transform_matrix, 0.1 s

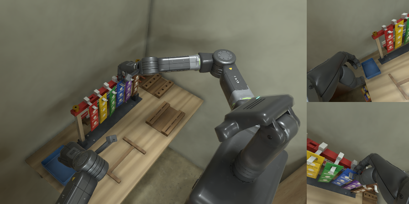R 609 -270 317, 20 -1 -98, 97 -12 20, 0, tips 15 39 124, 23 52 126, 7 54 125, -10 43 57, -22 42 52. L 459 147 323, 14 -17 -98, -99 -1 -14, 31, tips 15 -23 125, 24 -70 125, 6 -70 125, -10 -40 66, -22 -39 59. Base. Camera 70 386 1127, 32 -59 -74, -81 -58 11
right matrix: 0.119 0.973 0.197 0.609 0.993 -0.120 -0.005 -0.270 0.019 0.196 -0.980 0.317; gripper: 0.000; thumb: 0.015 0.039 0.124; index: 0.023 0.052 0.126; middle: 0.007 0.054 0.125; ring: -0.010 0.043 0.057; little: -0.022 0.042 0.052
left matrix: -0.018 -0.990 0.140 0.459 -0.985 -0.006 -0.171 0.147 0.170 -0.141 -0.975 0.323; gripper: 0.031; thumb: 0.015 -0.023 0.125; index: 0.024 -0.070 0.125; middle: 0.006 -0.070 0.125; ring: -0.010 -0.040 0.066; little: -0.022 -0.039 0.059
base: 0.000 0.000 0.000

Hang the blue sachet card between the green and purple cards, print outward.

right matrix: 0.125 0.973 0.195 0.611 0.992 -0.126 -0.006 -0.271 0.018 0.194 -0.981 0.316; thumb: 0.016 0.046 0.122; index: 0.023 0.048 0.125; middle: 0.006 0.052 0.124; ring: -0.010 0.042 0.057; little: -0.021 0.041 0.052
left matrix: -0.017 -0.990 0.139 0.459 -0.985 -0.007 -0.170 0.147 0.169 -0.140 -0.976 0.323; thumb: 0.015 -0.024 0.125; little: -0.021 -0.039 0.059
